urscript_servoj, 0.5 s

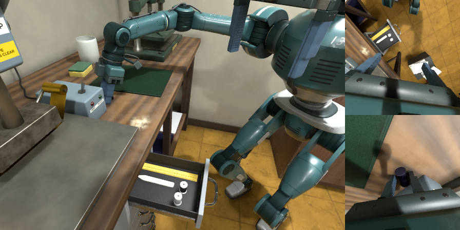R joints 99 41 -103 63 93 -68 17, 650 -330 320, 33 2 -94, -7 100 -1, 36. L joints 139 14 -119 68 -42 97 -135, 473 85 572, 0 0 -100, 0 100 0, 110. Torso joints 242. Camera 756 271 672, -43 -68 -59, -86 51 4
servoj([1.7203, 0.7234, -1.8008, 1.0956, 1.6256, -1.1850, 0.3045]) # right
rq_move(172) # right
servoj([2.4328, 0.2407, -2.0693, 1.1936, -0.7264, 1.7005, -2.3488]) # left
rq_move(0) # left
set_torso([0.242])

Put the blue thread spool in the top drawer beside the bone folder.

servoj([1.7217, 0.7262, -1.8003, 1.1018, 1.6247, -1.1858, 0.3056]) # right
rq_move(254) # right
